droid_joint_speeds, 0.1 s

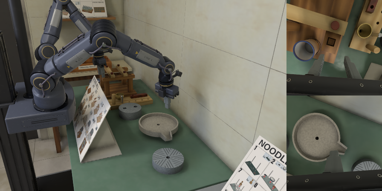R joints 21 47 13 73 -26 51 -25, 602 -311 191, 16 12 -98, 44 -90 -4, 0. L joints 14 23 9 123 -47 37 43, 385 262 192, 8 5 -100, 19 -98 -3, 47. Torso joints 584. Base. Camera 114 -1280 726, 32 86 -41, 94 -34 1

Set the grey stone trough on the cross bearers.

[0.12, 0.71, 0.24, -0.82, -0.01, 0.07, -0.76, 1.00, -0.76, 0.34, -0.01, -0.16, -0.19, 0.18, 1.20, 0.67, -0.001, 0.000, 0.000, 0.00]
